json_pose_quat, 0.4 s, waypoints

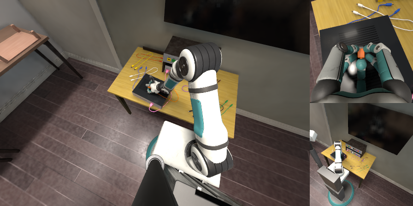R 469 448 850, 26 67 -70, 34 -74 -58, 26, tips 0 -23 146, 21 -7 147, 12 16 146, 12 -17 93, -20 -7 146. Base. Camera -2 212 1637, 39 16 -91, 37 -93 0
{"arm": {"position": [0.469, 0.448, 0.850], "rotation": [0.341, -0.914, -0.115, -0.186], "gripper": 0.026, "thumb": [0.000, -0.023, 0.146], "index": [0.021, -0.007, 0.147], "middle": [0.012, 0.016, 0.146], "ring": [0.012, -0.017, 0.093], "little": [-0.020, -0.007, 0.146]}, "base": [0.000, 0.000, 0.000]}

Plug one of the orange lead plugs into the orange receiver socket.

{"arm": {"position": [0.469, 0.448, 0.849], "gripper": 0.020, "thumb": [0.000, -0.017, 0.146], "index": [0.015, -0.005, 0.147], "middle": [0.006, 0.007, 0.143], "ring": [0.012, -0.017, 0.094], "little": [-0.010, -0.004, 0.144]}}
